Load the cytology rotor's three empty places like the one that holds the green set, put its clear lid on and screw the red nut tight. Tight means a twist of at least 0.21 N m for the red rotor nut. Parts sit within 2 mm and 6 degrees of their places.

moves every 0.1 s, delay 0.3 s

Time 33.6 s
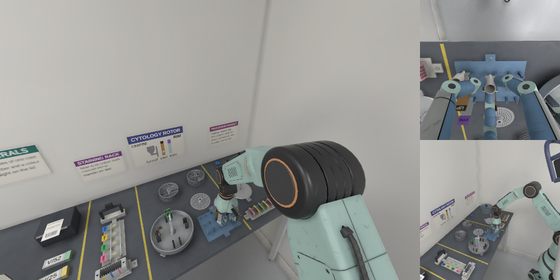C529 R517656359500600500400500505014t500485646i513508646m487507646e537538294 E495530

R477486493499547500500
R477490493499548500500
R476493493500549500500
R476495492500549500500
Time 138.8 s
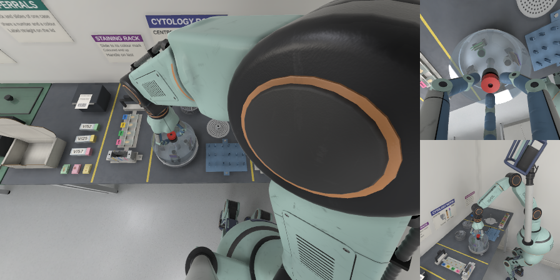C566 R465628315499600501557501418038t500473646i524513647m477514647e520518267 E517566

hold
hold
hold
R500501500
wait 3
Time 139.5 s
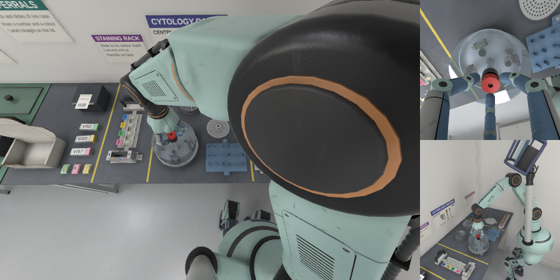C566 R465628315499600501561501421038t500473646i524513647m477514647e520518267 E517566

Rt500504500i495498500m505497500
hold
Rt500504501i495497500m505497500
Rt500504501i495497500m505497500
Rt500505500i500500499m505497500
Rt500502499i498499499m502498499
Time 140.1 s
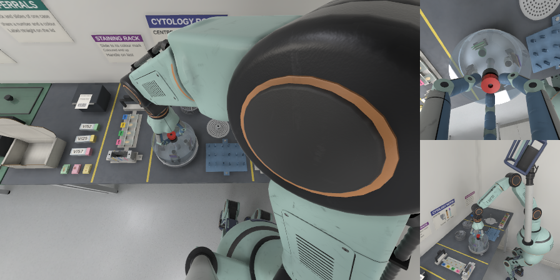C566 R465628315499600501561501421032t500476646i521512647m480512647e520518267 E517566

Rt500506497i492495496m507496496
Rt500509496i487492495m511493494
R500500500500514500500i488493495m510494495
R500500500500537500500
R500500500500554500500
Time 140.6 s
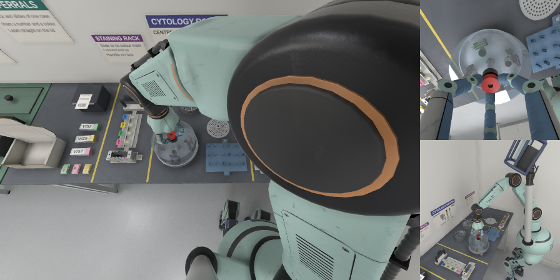C566 R465628315499600501561501421027t500478647i520512647m483510647e520518267 E517566

R500500500500559500500i488494495m510493495
R500500500500559500500t500510496i486494494m512493494
R500500500500559500500t500511495i485493493m513492493
R500500500500559500500m514492493
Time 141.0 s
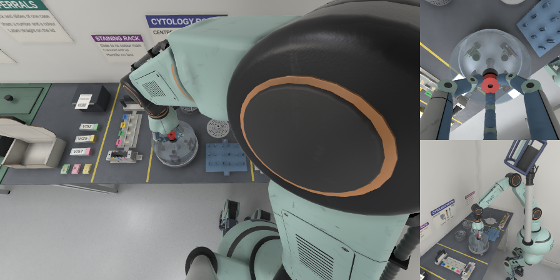C566 R465628315499600501517501402026t500479647i519510647m483510647e520518267 E517566

R500500500500560500500i485493493
R500500500500560501500
R500500500500560501500
R500500500500560500500
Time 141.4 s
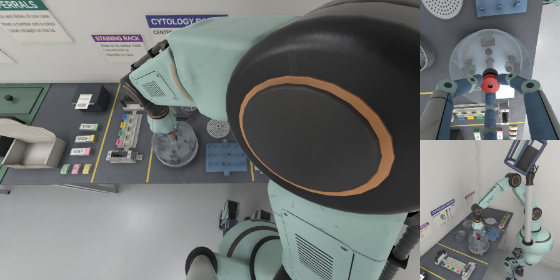C566 R465628316500600501435501424025t500479647i519510647m483510647e520518267 E517566

R500500500500559500500
R500500500500559500500
R500500500500559501500
R499500500500559501500
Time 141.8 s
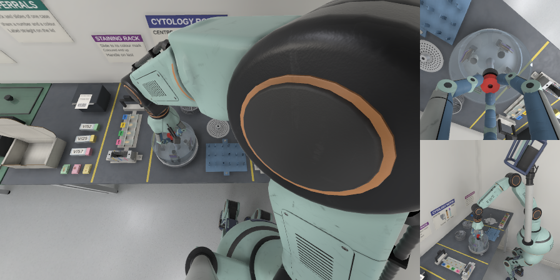C566 R465628316500600501400500505025t500479646i519510647m483510647e520518267 E517566

R500500500500560500500
R500500500500560500500
R499500500500559500500
R499500500500560501500
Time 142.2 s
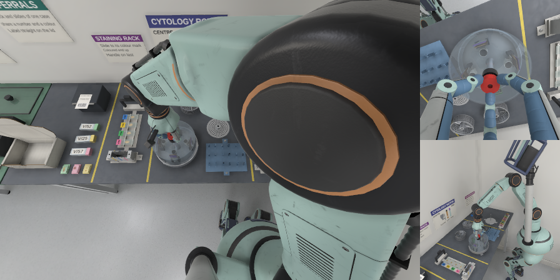C566 R465628316499600501441499580025t500479646i519510647m483510647e520518267 E517566

R499500500500560501500i484494493m514491492
R500500500500560500500
R499500500500559500500
R499500500500559500500
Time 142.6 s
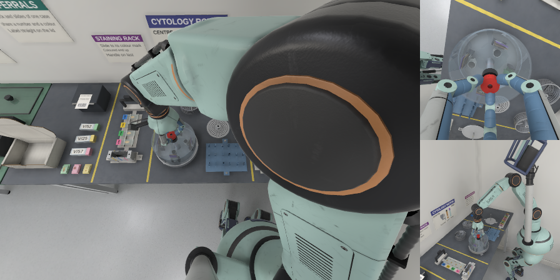C566 R465628315499600501525499597025t500479646i518510647m483510647e520518267 E517566

R500500500500559500500
R500500500500560500500
R500500500500559500500
R500500500500546500500
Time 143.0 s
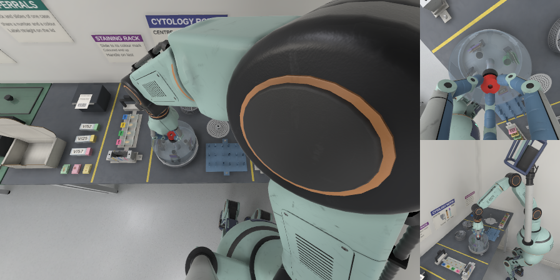C566 R465628315499600501586500550025t500479646i518511647m483510647e520518267 E517566

R500500500500523500500
Rt500509497i487494495m513493494
Rt500507497i490495495m511494495
hold
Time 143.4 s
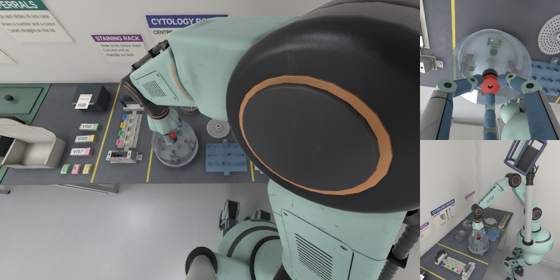C566 R465628315500600501592501460025t500479646i518511647m483510647e520518267 E517566

Rt500504499i494498498m506497498
R500500500500498500500t500501500i499500500m501500500
R500500500500494500500t500498500i502501500m498501500
R500500500500488500500t500496500i503502500m497502500
R500500500500476500500t500494499i505502499m495503499
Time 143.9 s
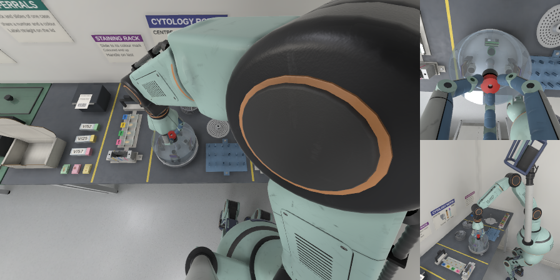C566 R465628315500600501590501456026t500478647i519511647m482510647e520518267 E517566

R500500500500460500500t500496500i504502500
R500500500500449500500i502501500
R500500500500445500500
R500500500500445500500
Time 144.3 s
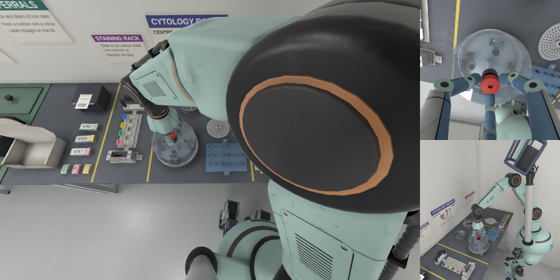C566 R465628315500600501599501484035t500473646i522513646m479512647e520518267 E517566

R500500500500445500500
R500500500500446500500
R500500500500445500500
R500500500500445500500
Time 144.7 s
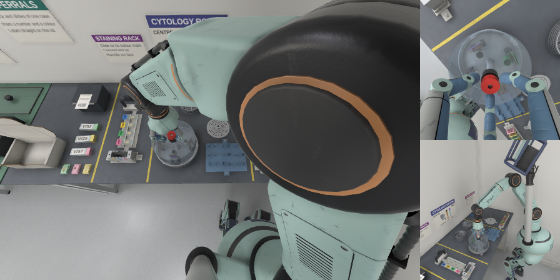C566 R465628315499600501579500561038t500472647i523514647m476514646e520518267 E517566

R500500500500445500500
R500500500500445500500
R500500500500446500500
R500500500500445500500
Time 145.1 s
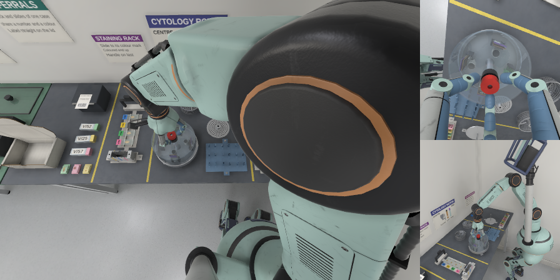C566 R465628315499600501508499600038t500472647i523514647m476514646e520518267 E517566

R500500501500444500500
R500500501500445500500
R500500500500445499500
R500500500500445499500
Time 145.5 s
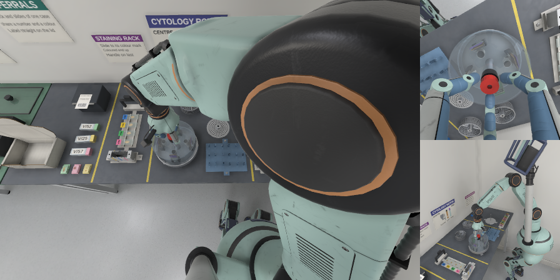C566 R465628315499600501433499574038t500472647i523514647m476514646e520518267 E517566

R500500500500445500500
R500500500500445500500
R500500500500445500500
R500500500500446500500
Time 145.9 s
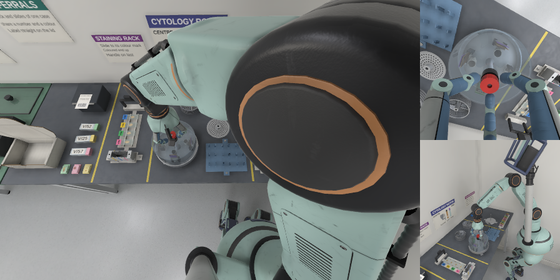C566 R465628316500600500400500500038t500472647i523514647m476514646e520518268 E517566

R500500500500445500500
R500500500500457500500
R500500500500479500500
hold
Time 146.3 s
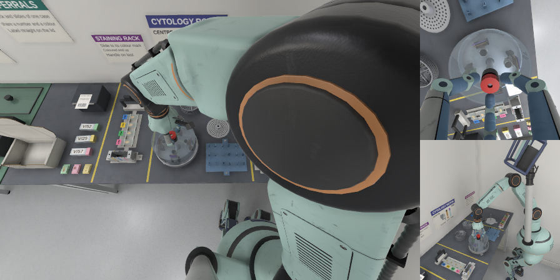C566 R465628316499600500425500433038t500472647i523514647m476514646e520518268 E517566

hold
Rt500505500i496497500m504498500
hold
Rt500505500i496497500m504498500
